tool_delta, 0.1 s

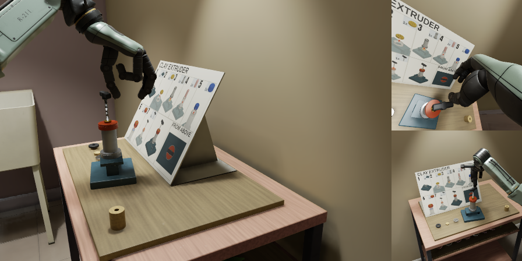R -165 136 779, 0 100 0, 100 0 6, 42, tips 20 27 148, 31 88 150, 8 89 150, -13 48 80. Camera 376, 0 29 96, 100 1 0

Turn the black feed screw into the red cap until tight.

R487484501500500500503t497496501i500499500m500501500r500500500
